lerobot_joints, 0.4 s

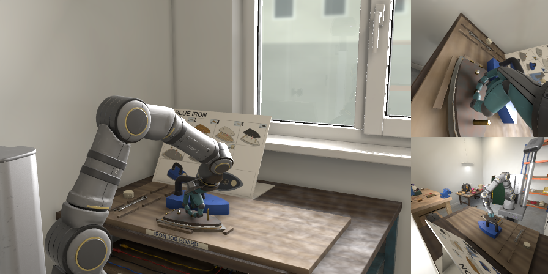R joints 23 19 4 103 43 57 -100, 481 -41 38, 0 0 -100, 56 83 0, 1, tips 14 28 90, 18 46 92, 6 37 53. Torso joints 422. Base. Camera -578 -574 498, 89 42 -19, 42 -91 -1
{"j1.pos": 23.4, "j2.pos": 18.6, "j3.pos": 3.9, "j4.pos": 103.2, "j5.pos": 42.7, "j6.pos": 56.8, "j7.pos": -99.6, "grip.pos": 2, "thumb_x.pos": 14.4, "thumb_y.pos": 27.8, "thumb_z.pos": 90.0, "index_x.pos": 18.1, "index_y.pos": 46.4, "index_z.pos": 91.6, "middle_x.pos": 5.8, "middle_y.pos": 37.4, "middle_z.pos": 53.2, "t1.pos": 422.2, "forward.pos": 0.0, "left.pos": 0.0, "turn_left.pos": 0.0}

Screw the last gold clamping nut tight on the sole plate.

{"j1.pos": 11.5, "j2.pos": 4.0, "j3.pos": -0.2, "j4.pos": 122.0, "j5.pos": 28.7, "j6.pos": 21.2, "j7.pos": -40.4, "grip.pos": 0, "thumb_x.pos": 15.4, "thumb_y.pos": 37.0, "thumb_z.pos": 86.0, "index_x.pos": 17.5, "index_y.pos": 37.8, "index_z.pos": 86.7, "middle_x.pos": 5.8, "middle_y.pos": 38.1, "middle_z.pos": 52.2, "t1.pos": 422.0, "forward.pos": -0.1, "left.pos": -0.1, "turn_left.pos": 0.0}
